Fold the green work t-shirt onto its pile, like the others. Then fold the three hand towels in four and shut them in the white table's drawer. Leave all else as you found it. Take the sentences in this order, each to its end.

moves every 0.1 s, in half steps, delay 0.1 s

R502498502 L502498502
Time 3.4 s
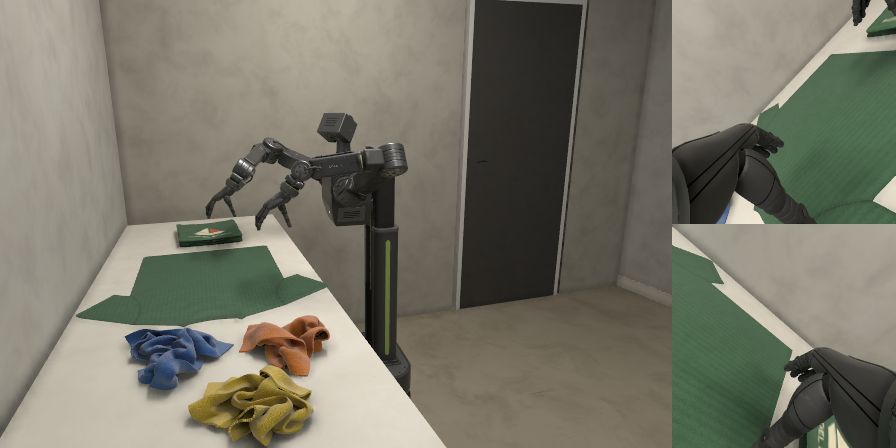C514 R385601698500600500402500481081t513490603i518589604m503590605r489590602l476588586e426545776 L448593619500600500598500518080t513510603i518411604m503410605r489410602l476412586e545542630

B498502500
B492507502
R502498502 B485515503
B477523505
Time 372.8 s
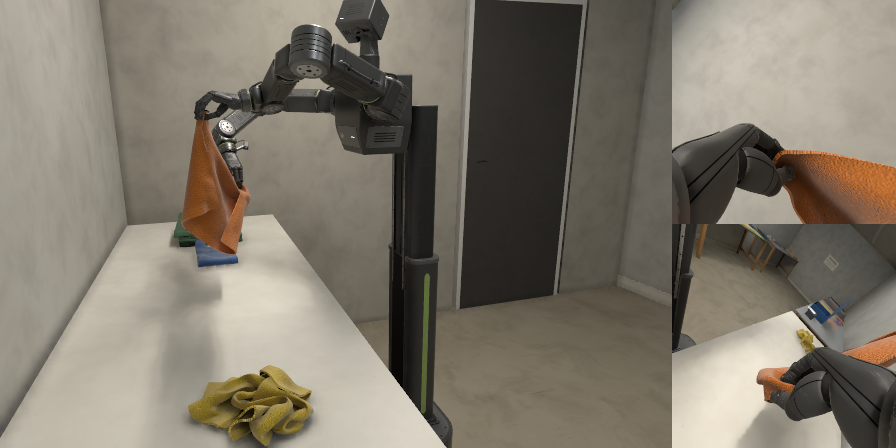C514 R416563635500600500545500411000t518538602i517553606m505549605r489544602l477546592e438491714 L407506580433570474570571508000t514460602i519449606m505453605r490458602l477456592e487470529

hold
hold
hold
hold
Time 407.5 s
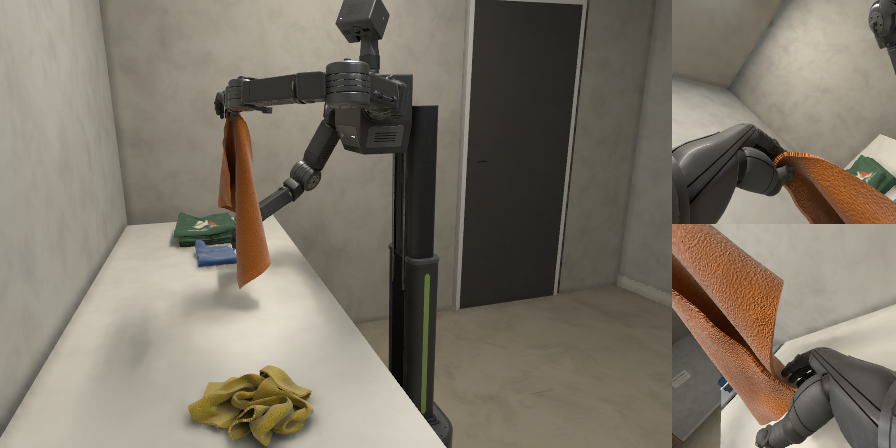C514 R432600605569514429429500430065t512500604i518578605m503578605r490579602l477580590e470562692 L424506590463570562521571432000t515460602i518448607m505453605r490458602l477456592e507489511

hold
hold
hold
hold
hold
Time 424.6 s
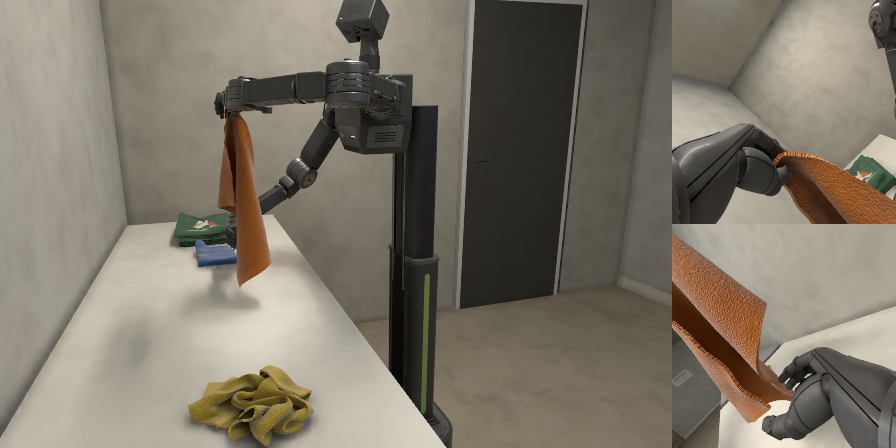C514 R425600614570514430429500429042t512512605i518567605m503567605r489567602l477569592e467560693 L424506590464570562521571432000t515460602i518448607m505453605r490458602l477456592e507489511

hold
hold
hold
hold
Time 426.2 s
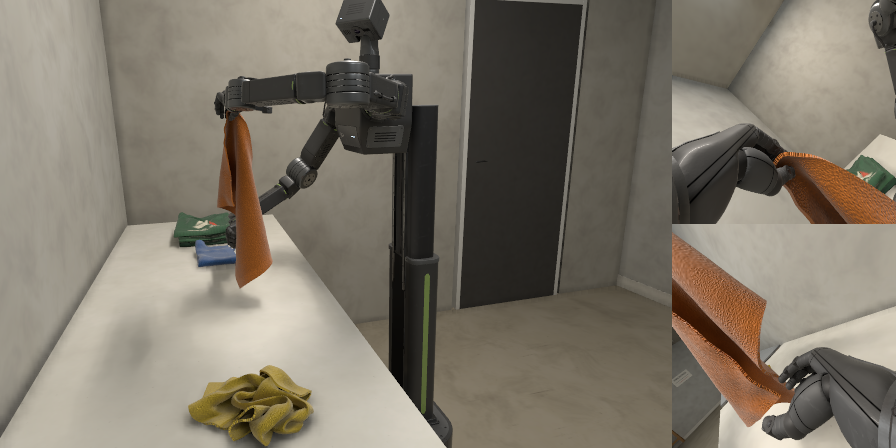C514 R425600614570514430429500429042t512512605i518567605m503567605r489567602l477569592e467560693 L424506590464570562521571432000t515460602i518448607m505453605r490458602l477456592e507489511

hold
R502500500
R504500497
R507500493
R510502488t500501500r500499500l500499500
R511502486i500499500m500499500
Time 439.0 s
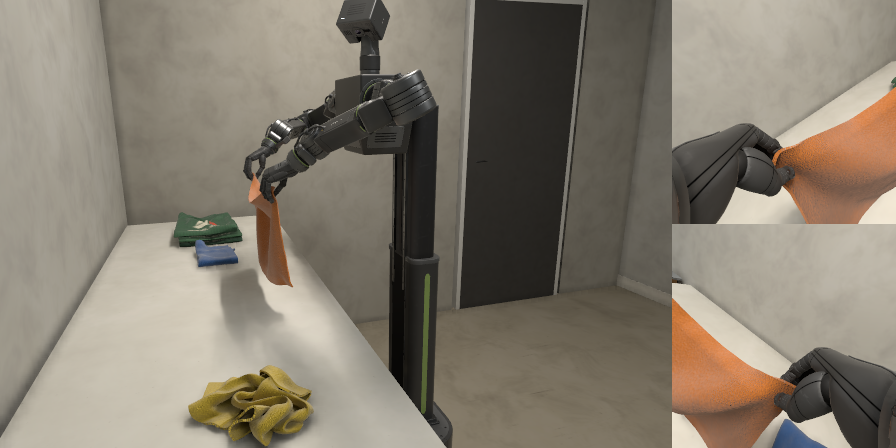C514 R429558654497597474410486458000t512538602i517550605m504550605r489544602l477546592e473515748 L456558563482594529598514514000t515460602i519449606m505453605r490458602l477456592e539496504

hold
hold
hold
hold
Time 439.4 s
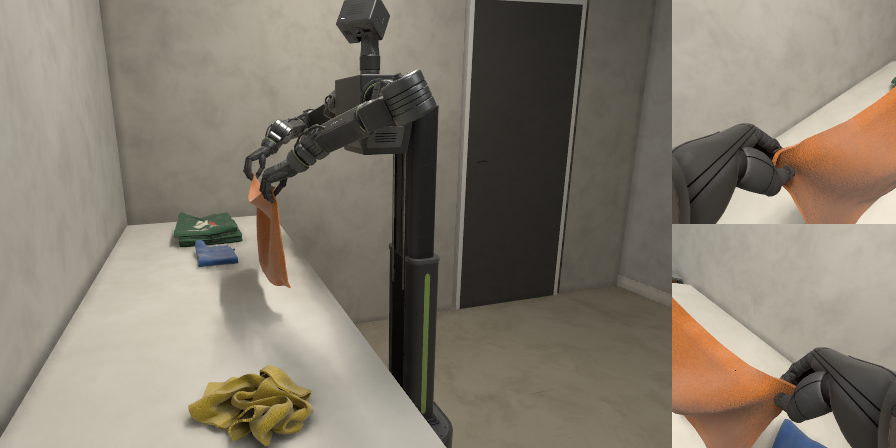C514 R429558654497597474410486458000t512538602i517550605m504550605r489544602l477546592e473515748 L456558563482594529598514514000t515460602i519449606m505453605r490458602l477456592e539496504

hold
hold
hold
hold
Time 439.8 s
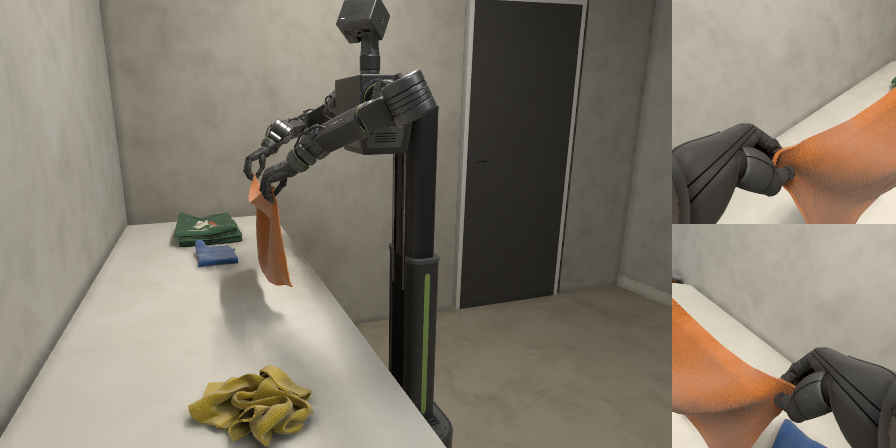C514 R429558654497597474410486458000t512538602i517550605m504550605r489544602l477546592e473515748 L456558563482594529598514514000t515460602i519449606m505453605r490458602l477456592e539496504

hold
hold
hold
hold
R503506504 L502506500
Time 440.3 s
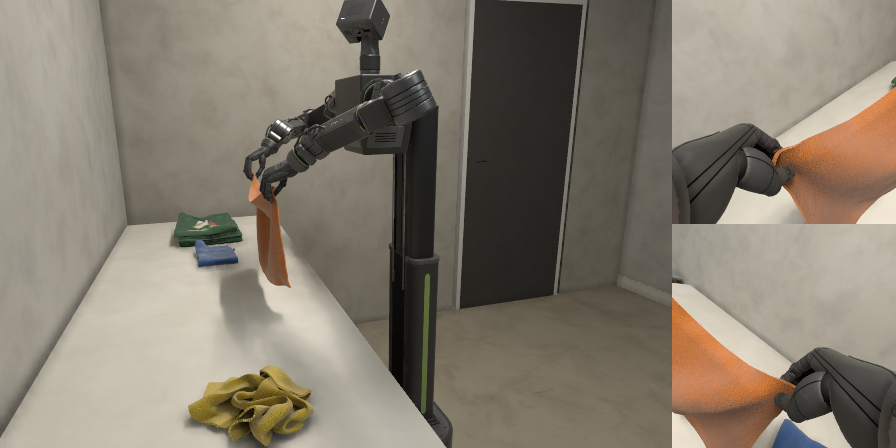C514 R429558654497597474410486458000t512538602i517550605m504550605r489544602l477546592e473515748 L456558563482594529598514514000t515460602i519449606m505453605r490458602l477456592e539496504

R503514506 L504514497
R502526508500500502500e504502501 L503526493498500500500e500516500
R500536508 L502534491496500503500
R498546509499500504500 L502544489496500503500
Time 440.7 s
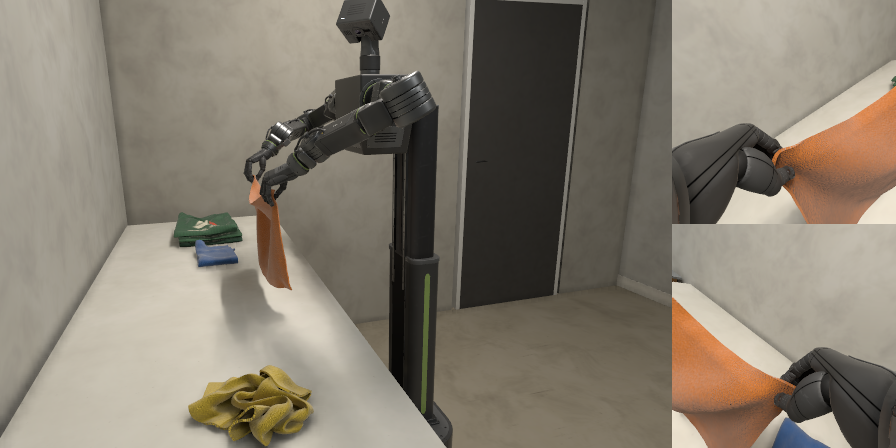C514 R429561655497597474410486458000t512538602i517550605m504550605r489544602l477546592e473515748 L456561562482594528598514514000t515460602i519449606m505453605r490458602l477456592e539497504

R498552509499502504500 L502550487496500503500
R495554507499502504500 L502554489496500503500
R493554505501502504500 L500554490494500503500
R490552502499500506500 L494552491495500505500
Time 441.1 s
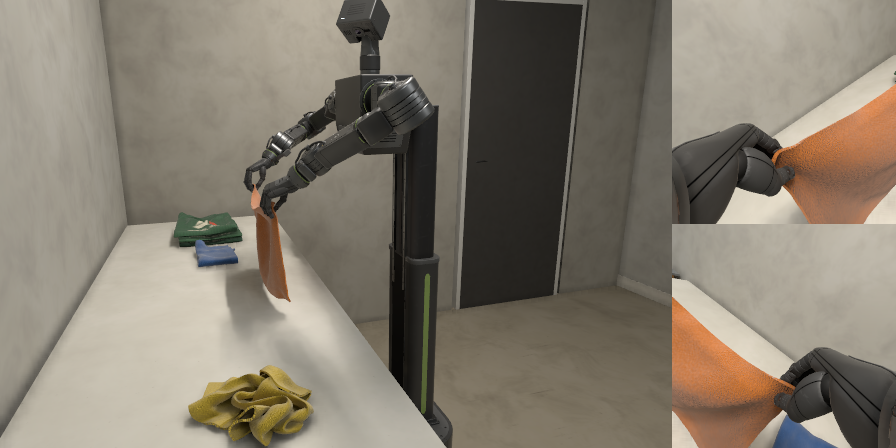C514 R427570656494596474410483459000t512538602i517550605m504550605r489544602l477546592e475517748 L456570560481594526598516514000t515460602i519449606m505453605r490458602l477456592e537500504

R484550499499500506500 L486548490497500507500
R474546493497500507500 L475544488499500506500
R466544490497500507500 L465542488500500508500
R457540486495500507500 L457540486498500509500
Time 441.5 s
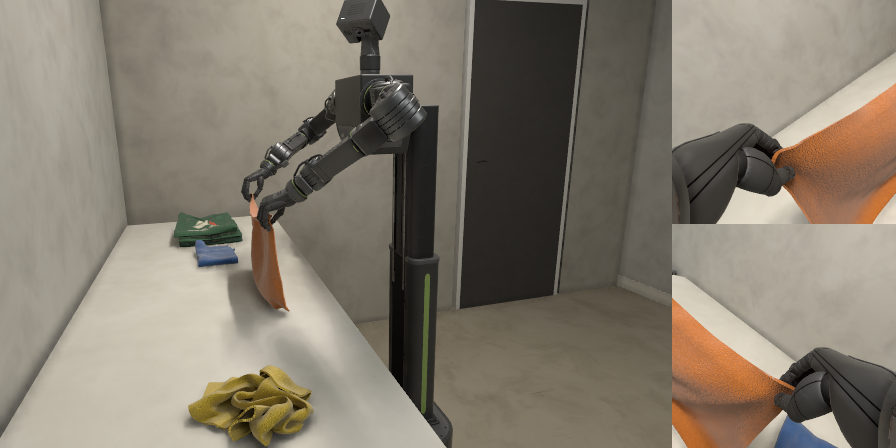C514 R424578655491596473411480459000t512538602i517550605m504550605r489544602l477546592e475523746 L453578558477594525597520513000t515460602i519449606m505453605r490458602l477456592e533504505

R450538485498500509500 L451540487498500509500
R450538485498500509500 L451540487498500509500
R453538487498500509500 L451538487500500508500e456528513
R455540488495502507500 L455538486500500508500e460530514
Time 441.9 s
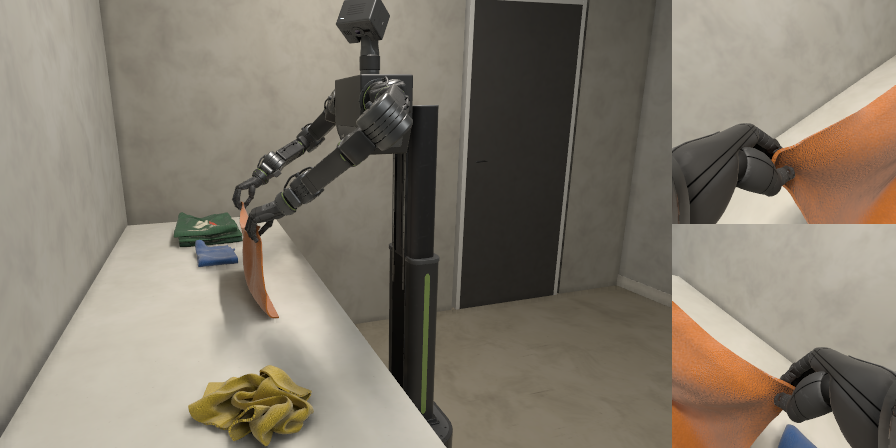C514 R416584653488595471412476459000t512538602i517550605m504550605r489544602l477546592e474530742 L445584556474593524596524513000t515460602i519449606m505453605r490458602l477456592e526508506

R457538488496502509500 L457538486500498508500e464528513
R457538486496500509500 L459540486498498509500
R457538486496500509500 L457538486498498509500
R457538486496500509500 L457538488498500509500
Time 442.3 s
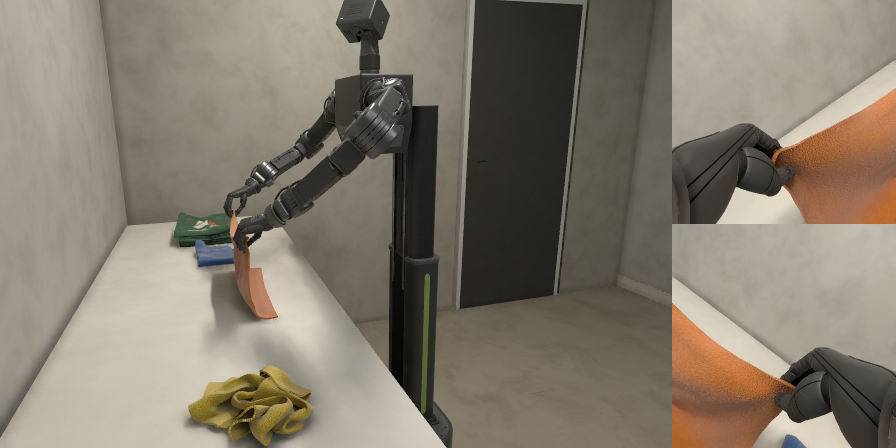C514 R408592650483594469413471460000t512539602i517550605m504550605r489544602l477546592e472536737 L436592553469592524595529513000t515460602i519449606m505453605r490458602l477456592e520513508

R457538488498500509500 L457538488498500511500
R459538488498500509500 L459538486498500511500
R459540488498500509500 L459540488498500511500
R461542489496502509500 L461540487500500508500
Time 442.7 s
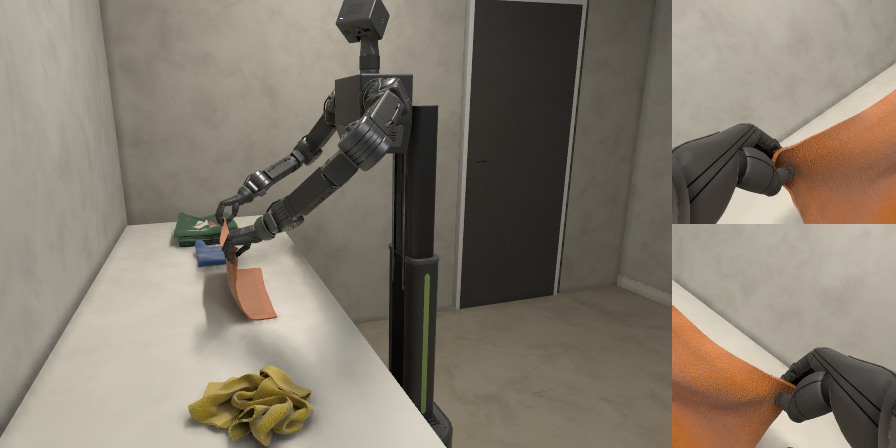C514 R400598648479592467415466460000t512539602i517550605m504550605r489544602l477546592e471542731 L429598551464590523593534512000t515460602i519449606m505453605r490458602l477456592e516520511

R461542489496502509500 L463542487500498508500e477548529
R464544491496502509500 L465544488498498509500e479550530
R466546490496500509500 L466546490498500511500e482554534
R468548490496500509500 L468548490498500511500e485558538
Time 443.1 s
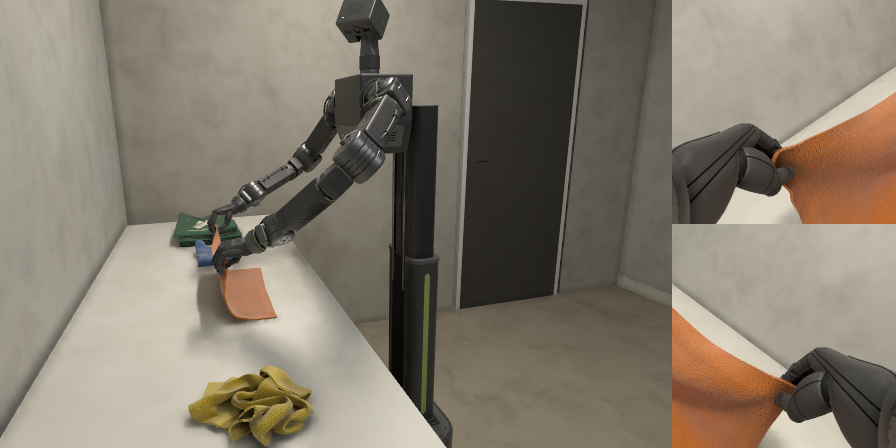C514 R393606646474590465416461462000t512539602i517550605m504550605r489544602l477546592e471549724 L422606549460589522591538512000t515460602i519449606m505453605r490458602l477456592e513528516

R470546492496500509500 L469548490498500509500
R474544493 L476544492500498508500
R478538494497502507500l500499500 L480540494499498506500
R483530495499502506500 L485530495499498506500
